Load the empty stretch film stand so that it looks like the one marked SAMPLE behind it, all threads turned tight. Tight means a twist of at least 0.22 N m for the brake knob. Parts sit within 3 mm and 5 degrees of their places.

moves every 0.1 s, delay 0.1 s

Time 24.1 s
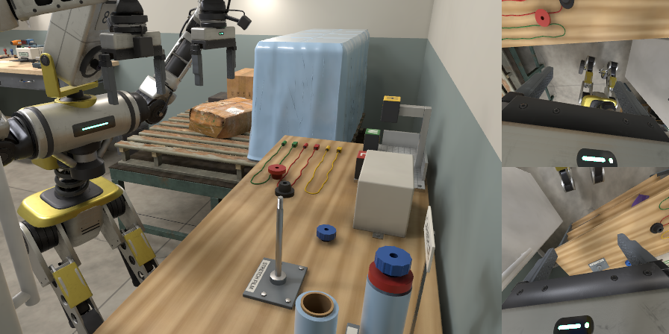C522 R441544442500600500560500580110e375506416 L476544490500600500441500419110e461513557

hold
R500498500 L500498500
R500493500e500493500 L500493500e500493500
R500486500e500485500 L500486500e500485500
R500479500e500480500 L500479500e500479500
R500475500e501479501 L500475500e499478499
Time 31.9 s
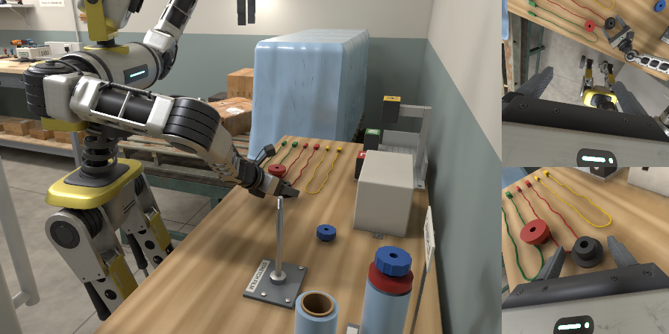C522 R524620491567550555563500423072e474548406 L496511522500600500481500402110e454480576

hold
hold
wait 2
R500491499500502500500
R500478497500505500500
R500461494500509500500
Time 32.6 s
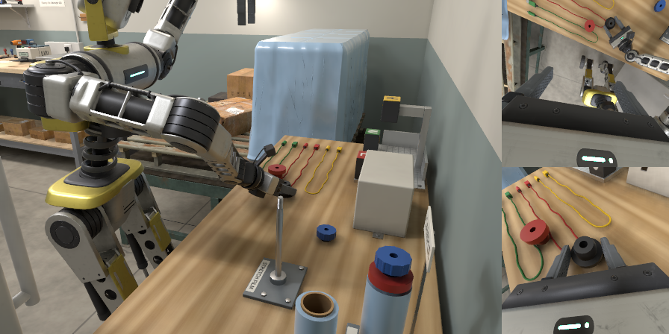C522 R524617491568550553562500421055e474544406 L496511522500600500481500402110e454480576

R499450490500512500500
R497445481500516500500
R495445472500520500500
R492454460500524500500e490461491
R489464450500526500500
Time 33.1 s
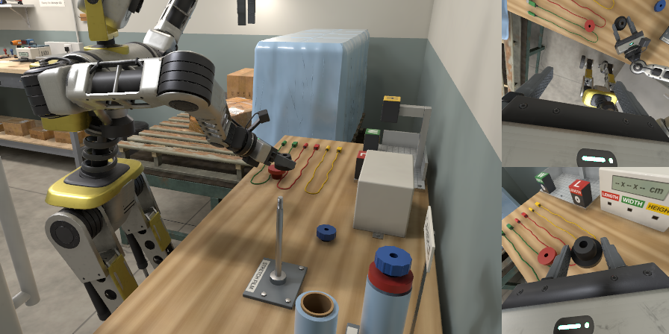C522 R523591480581550532537500407055e472522402 L496511522500600500481500402110e454480576

R487473445500528500500
R486478443500528500500
R485481442500528500500
R485481442500529500500
R484481441500529500500e486488486
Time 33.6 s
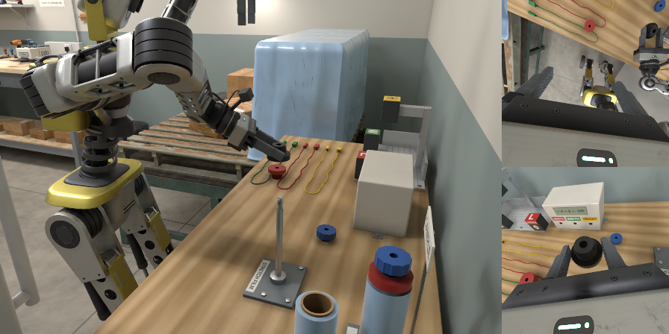C522 R516577450586550490488500401055e465514393 L496511522500600500481500402110e454480576

R483482441500528500500
R482485441499528500500
R482489442499528500500
R482494445500526500500
R483497450500522500500
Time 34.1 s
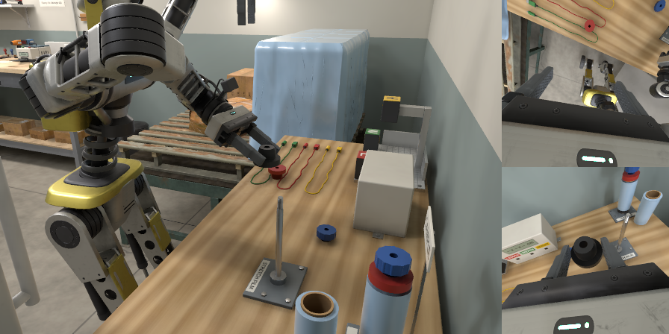C522 R508569419570550449441500419055e456511382 L496511522500600500481500402110e454480576

R487499462500517500500
R492500475500511499500
R496501488500506500500e496499497
hold
hold
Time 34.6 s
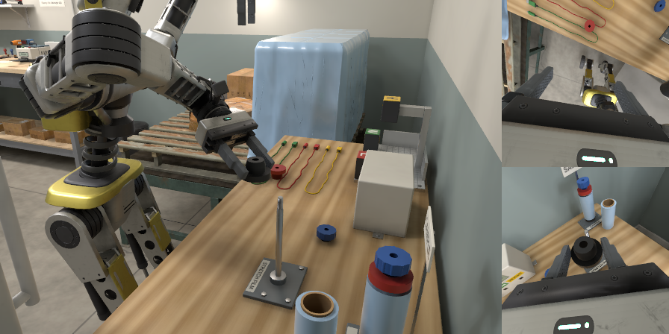C522 R503569404557550435425500434055e452511378 L496511522500600500481500402110e454480576

hold
R506500493
R512500485
R518500477500500499500
R521501473
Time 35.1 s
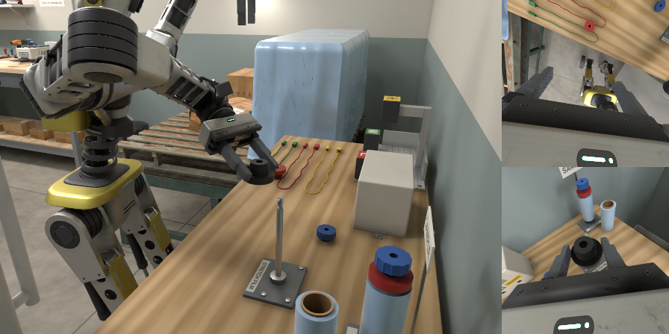C522 R507569401557550435425500434055e449512375 L496510522500600500481500402110e454480576

R519501476
R514501483
R507504492
R502508498
R500511500
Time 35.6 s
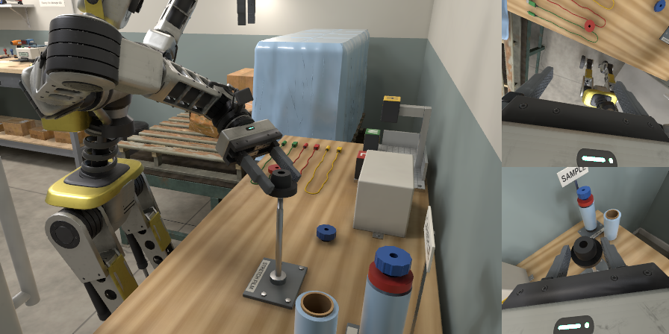C522 R514571392557550435425501434055e447514372 L496510522500600500481500402110e454480576

R500514500
R500523501
R500533501
R500542500e512527502
R500548500e511533501
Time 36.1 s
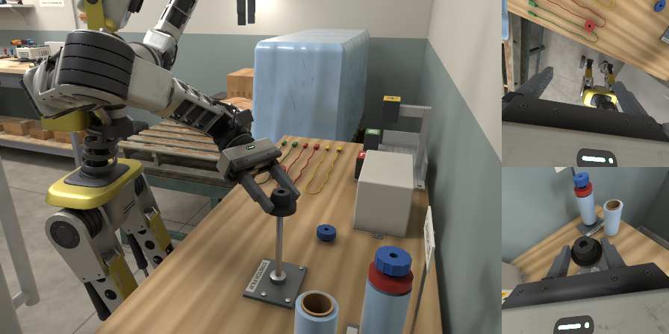C522 R514583392557550434424500435055e452523373 L496510522500600500481500402110e454480576

R501550500e510537502
R500549500e509537504
R500543500e507532505 Le501500500
R500537500e504530505
R500526501500499500500e501524503
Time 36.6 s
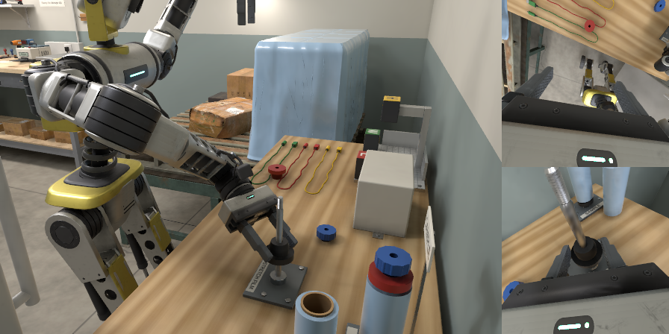C522 R514608392557550435424500435054e456541375 L496510522500600500481500402110e454480576

R500516500e499516501
R500508500e499507500
R500503500500500500526e500504501
hold
R500501500
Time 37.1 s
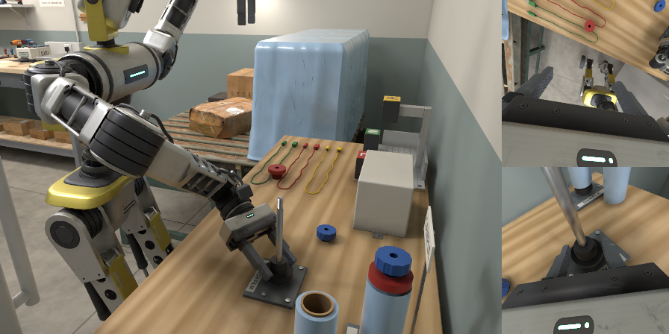C522 R514615392558549435425500434080e455545376 L496510522500600500481500402110e454480576

hold
R500500500
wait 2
R496492504
R492483509
R488472515
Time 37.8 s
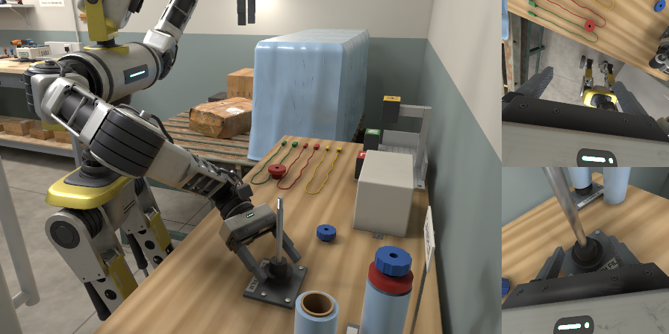C522 R513612393558550435425500434080e455544375 L496511522500600500481500402110e454480576

R486464518
R486462517500501501500
R489465511501501502500
R500473497505501504500
R511480482508502507500
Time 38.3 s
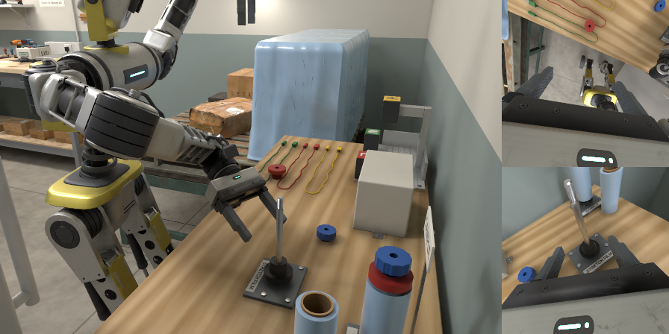C522 R507594400556552436425500434080e453535372 L496511523500600500481500402110e454480576

R521483468512503510500
R526484460514503511500
R526485453515503511500e477486487
R522487450515503510503e482489491
R516491446513504509500
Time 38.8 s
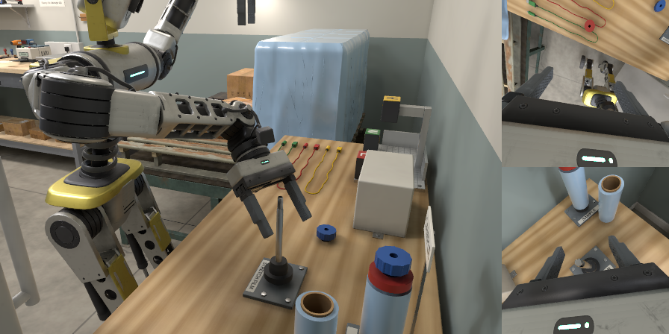C522 R519586380540575448421499439080e441528365 L496510522500600500481500402110e454480576

R508495444511505507503
R501500445508505505500
R496503450505504504500
R495504463503503502500
R496503476502502501500
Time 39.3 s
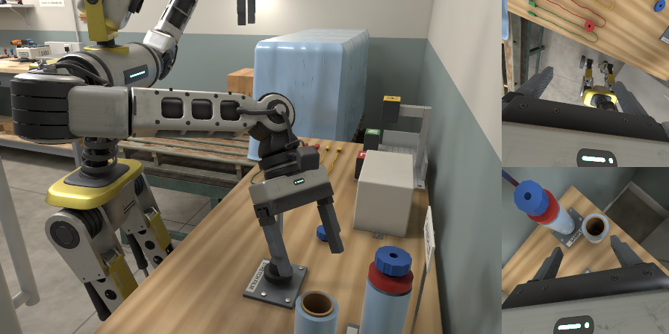C522 R522585353527587458416500445087e436529362 L496510522500600500481500402110e454480576

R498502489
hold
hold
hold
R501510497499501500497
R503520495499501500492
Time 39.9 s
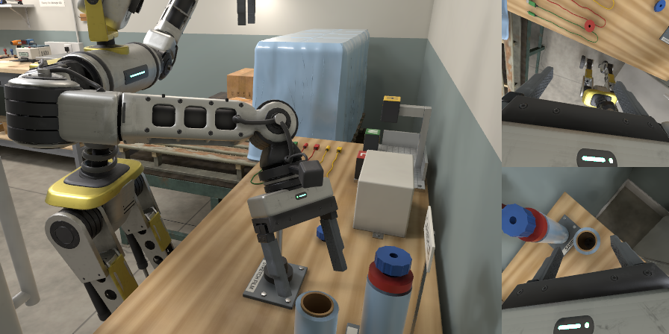C522 R521586348526587459416500446086e436530362 L496510522500600500481500402110e454480576

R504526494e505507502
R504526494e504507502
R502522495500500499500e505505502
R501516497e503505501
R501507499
